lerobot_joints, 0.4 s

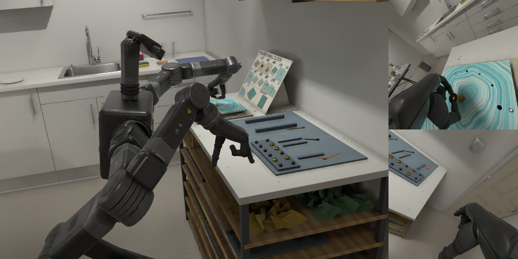R joints 129 90 -80 134 93 -93 44, 340 -338 186, 0 0 -100, 100 0 0, 65, tips 15 -9 124, 15 99 126, 7 44 74, -10 40 66, -21 39 60. L joints 118 65 -112 61 70 -115 126, 430 639 76, 0 0 -100, 74 -67 0, 10, tips 17 -29 107, 18 -63 108, 7 -45 62, -10 -43 56, -22 -42 51. Torso joints 203. Base. Camera 181 -1267 645, 6 93 -36, 99 -9 -7
{"right_j1.pos": 128.7, "right_j2.pos": 90.3, "right_j3.pos": -79.6, "right_j4.pos": 134.5, "right_j5.pos": 93.4, "right_j6.pos": -93.0, "right_j7.pos": 44.5, "right_grip.pos": 68, "right_thumb_x.pos": 15.4, "right_thumb_y.pos": -8.8, "right_thumb_z.pos": 124.1, "right_index_x.pos": 15.0, "right_index_y.pos": 98.5, "right_index_z.pos": 125.9, "right_middle_x.pos": 6.5, "right_middle_y.pos": 43.6, "right_middle_z.pos": 74.4, "right_ring_x.pos": -9.6, "right_ring_y.pos": 40.3, "right_ring_z.pos": 65.7, "right_little_x.pos": -21.4, "right_little_y.pos": 39.3, "right_little_z.pos": 59.6, "left_j1.pos": 117.7, "left_j2.pos": 64.7, "left_j3.pos": -111.7, "left_j4.pos": 61.1, "left_j5.pos": 69.9, "left_j6.pos": -115.2, "left_j7.pos": 126.2, "left_grip.pos": 10, "left_thumb_x.pos": 17.0, "left_thumb_y.pos": -29.5, "left_thumb_z.pos": 106.8, "left_index_x.pos": 17.9, "left_index_y.pos": -63.1, "left_index_z.pos": 107.9, "left_middle_x.pos": 6.5, "left_middle_y.pos": -45.2, "left_middle_z.pos": 62.3, "left_ring_x.pos": -9.8, "left_ring_y.pos": -43.1, "left_ring_z.pos": 55.8, "left_little_x.pos": -21.8, "left_little_y.pos": -41.6, "left_little_z.pos": 50.5, "t1.pos": 203.0, "forward.pos": 0.0, "left.pos": 0.0, "turn_left.pos": 0.0}

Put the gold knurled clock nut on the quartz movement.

{"right_j1.pos": 128.7, "right_j2.pos": 90.3, "right_j3.pos": -79.6, "right_j4.pos": 134.5, "right_j5.pos": 93.4, "right_j6.pos": -93.1, "right_j7.pos": 44.5, "right_grip.pos": 67, "right_thumb_x.pos": 15.3, "right_thumb_y.pos": -8.9, "right_thumb_z.pos": 124.3, "right_index_x.pos": 14.9, "right_index_y.pos": 102.5, "right_index_z.pos": 125.0, "right_middle_x.pos": 6.6, "right_middle_y.pos": 43.7, "right_middle_z.pos": 73.7, "right_ring_x.pos": -9.7, "right_ring_y.pos": 40.3, "right_ring_z.pos": 65.1, "right_little_x.pos": -21.2, "right_little_y.pos": 39.4, "right_little_z.pos": 59.6, "left_j1.pos": 115.0, "left_j2.pos": 63.7, "left_j3.pos": -111.2, "left_j4.pos": 56.7, "left_j5.pos": 70.9, "left_j6.pos": -114.5, "left_j7.pos": 128.4, "left_grip.pos": 0, "left_thumb_x.pos": 18.4, "left_thumb_y.pos": -40.8, "left_thumb_z.pos": 102.0, "left_index_x.pos": 20.1, "left_index_y.pos": -51.1, "left_index_z.pos": 101.9, "left_middle_x.pos": 6.6, "left_middle_y.pos": -44.5, "left_middle_z.pos": 62.8, "left_ring_x.pos": -9.9, "left_ring_y.pos": -43.3, "left_ring_z.pos": 55.6, "left_little_x.pos": -21.5, "left_little_y.pos": -41.7, "left_little_z.pos": 50.5, "t1.pos": 203.0, "forward.pos": 0.0, "left.pos": -0.1, "turn_left.pos": 0.0}
